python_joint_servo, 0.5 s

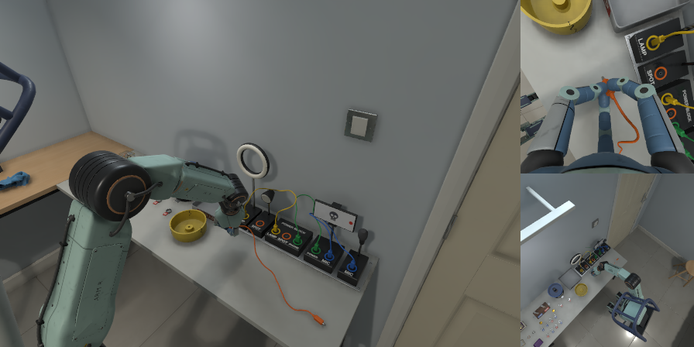R joints 2 12 106 31 41 26, 498 70 117, 25 33 -91, 65 -75 -9, 5, tips 0 -8 144, 12 1 144, -11 1 144. Torso joints 177. Base. Camera -42 -449 818, 68 49 -54, 58 -82 -1
arm.servo_j([0.029, 0.208, 1.850, 0.548, 0.709, 0.457])
arm.gripper.move(0.005)
arm.move_thumb(0.000, -0.008, 0.144)
arm.move_index(0.012, 0.001, 0.144)
arm.move_middle(-0.011, 0.001, 0.144)
torso.move(0.177)
base.move(0.000, 0.000, 0.000)

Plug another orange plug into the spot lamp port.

arm.servo_j([-0.078, 0.233, 1.763, 0.068, 0.552, 0.423])
arm.gripper.move(0.002)
arm.move_thumb(0.000, -0.004, 0.142)
arm.move_index(-0.010, -0.005, 0.130)
arm.move_middle(0.011, -0.005, 0.130)
